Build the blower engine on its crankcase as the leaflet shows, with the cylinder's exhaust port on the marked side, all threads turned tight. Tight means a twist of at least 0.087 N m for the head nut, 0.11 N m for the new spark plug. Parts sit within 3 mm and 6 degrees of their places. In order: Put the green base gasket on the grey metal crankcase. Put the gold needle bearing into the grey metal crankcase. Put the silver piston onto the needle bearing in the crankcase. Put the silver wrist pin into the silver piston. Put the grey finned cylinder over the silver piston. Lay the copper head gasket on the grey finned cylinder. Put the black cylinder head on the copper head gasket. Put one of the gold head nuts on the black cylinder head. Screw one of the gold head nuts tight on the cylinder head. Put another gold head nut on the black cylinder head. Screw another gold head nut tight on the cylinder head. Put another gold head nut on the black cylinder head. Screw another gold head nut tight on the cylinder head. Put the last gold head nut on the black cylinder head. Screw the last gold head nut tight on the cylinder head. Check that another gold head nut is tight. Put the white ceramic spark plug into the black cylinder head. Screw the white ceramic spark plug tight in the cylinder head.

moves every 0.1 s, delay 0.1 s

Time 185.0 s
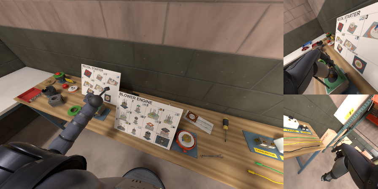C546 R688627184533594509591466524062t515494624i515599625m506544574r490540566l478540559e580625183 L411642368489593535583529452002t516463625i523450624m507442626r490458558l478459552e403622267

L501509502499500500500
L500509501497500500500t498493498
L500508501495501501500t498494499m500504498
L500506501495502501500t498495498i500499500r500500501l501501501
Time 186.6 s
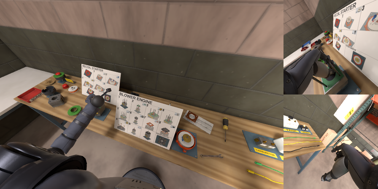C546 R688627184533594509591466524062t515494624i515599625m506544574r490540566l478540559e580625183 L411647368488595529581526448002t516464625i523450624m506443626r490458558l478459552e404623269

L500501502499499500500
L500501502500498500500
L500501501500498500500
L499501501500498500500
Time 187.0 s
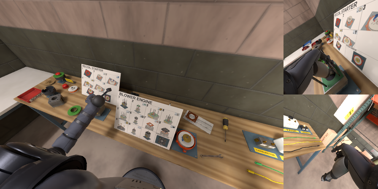C546 R688627184533594509591466524062t515494624i515599625m506544574r490540566l478540559e580625183 L411648368487595529583526450002t516464625i523450624m507443626r490458558l478459552e405623269

hold
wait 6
L500500500499500500500
L499500500498501500500
Lt498493497
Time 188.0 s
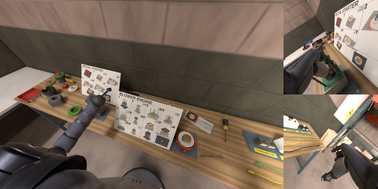C546 R688627184533594509591466524062t515494624i515599625m506544574r490540566l478540559e580625183 L411648368486595528583526451002t516464625i523450624m507442626r490458558l478459552e405623269

L499500499499501500500t498495498i500499500m499504498r499500501l500500501
L499500498499501500500
L500500499499501500500r500501502l501501502
L500500499
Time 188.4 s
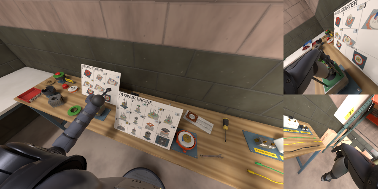C546 R688627184533594508591466524062t515494624i515599625m506544574r490540566l478540559e580625183 L411648367487596526583525450003t515464625i523450624m506442626r490458558l478459553e405623269

hold
hold
hold
hold
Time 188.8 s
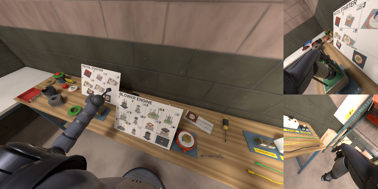C546 R688627184533594508591466524062t515494624i515599625m506544574r490540566l478540559e580625183 L411648367487596526582525449003t515464625i523449624m506442626r490459560l479460554e404623269

hold
hold
L499500499
hold
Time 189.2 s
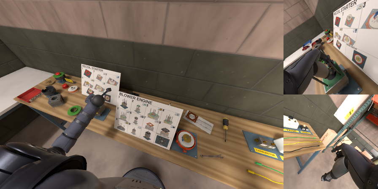C546 R688627184533594508591466524062t515494624i515599625m506544574r490540566l478540559e580625183 L411648367487596526582525449003t515464625i523449624m506442626r490459560l479460554e404623269

hold
L499501499499501500500m500505498
L499501499498501501500t498494498i500501500
L499500498498501501500t498493498m500506497l500500499
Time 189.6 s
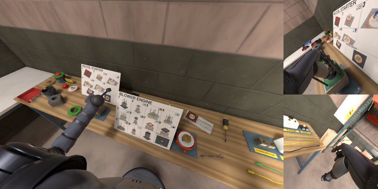C546 R688627184533594508591466524062t515494624i515599625m506544574r490540566l478540559e580625183 L411648367487596525582525448003t516464625i523449624m506442626r490459560l479460554e404623269

L499500498498502500500r500499499l500499499
hold
L499500499498501500500t498492498m500505498r500499498l500499499
hold
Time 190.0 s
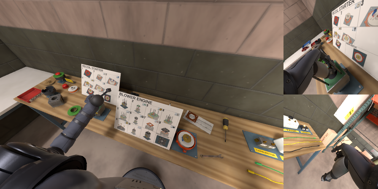C546 R688627184533594508591466524062t515494624i515599625m506544574r490540566l478540559e580625183 L411648366487596523581524446002t516464625i523450624m506442625r490458559l479459553e403622269

Ll500500499
hold
Lm499506497
hold
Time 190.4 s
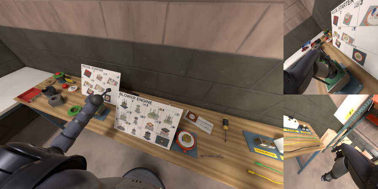C546 R688627184533594508591466524062t515494624i515599625m506544574r490540566l478540559e580625183 L411648366487597522580523445002t516463625i523450624m507442626r490458558l478459552e403622269

hold
Lt499501499m501498500
Lt500501499
Lt500501499
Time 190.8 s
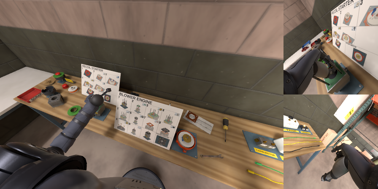C546 R688627184533594508591466524062t515494624i515599625m506544574r490540566l478540559e580625183 L411648366487597522580523445004t516464625i523450624m507441626r490458558l478459552e403622269

Lt500502500m501498500
Lt499504500m500498500
Lt499505501
Lt498507501m500498500
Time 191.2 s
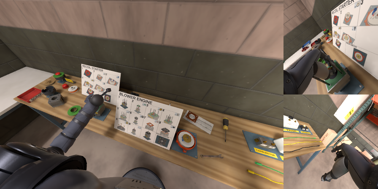C546 R688627184533594508591466524062t515494624i515599625m506544574r490540566l478540559e580625183 L411648366487597522581523445008t516467624i523450624m507439626r490458558l478459552e403622269

Lt498507501m500498500
Lt498506500m500498500
L501500500t498504500m500498500
Lt498502500
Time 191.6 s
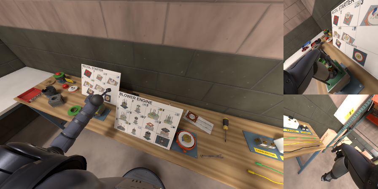C546 R688627184533594508591466524062t515494624i515599625m506544574r490540566l478540559e580625183 L411648366487597522581523445016t514475625i523450624m507436626r490458558l478459552e403622269

Lt498500500
hold
L499500499t500498499m499499500
L499500498
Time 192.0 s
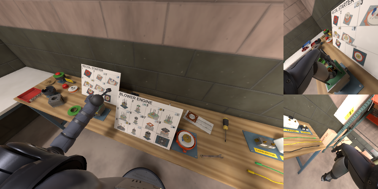C546 R688627184533594508591466524062t515494624i515599625m506544574r490540566l478540559e580625183 L411648366487597522581523445018t512476625i523450624m507435626r490458558l478459552e403622269

L499500498
Lt500499500m499499500
L499500499
L499500498
